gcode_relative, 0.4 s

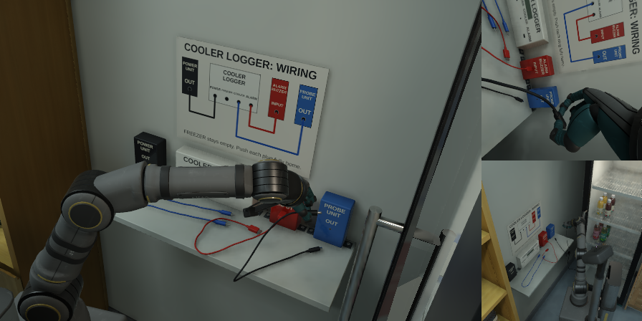R 285 -489 202, 13 -53 -84, 99 0 15, 1, tips 15 29 90, 18 47 92, 6 37 53. Base. Camera -459 -454 746, 85 15 -51, 21 -97 7

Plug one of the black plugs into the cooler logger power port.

G91 G1 X-16.5 Y4.4 Z42.2 A-0.4 B-1.8 C1.5 S0.0
M100 (index) 0.2 -1.4 -0.9
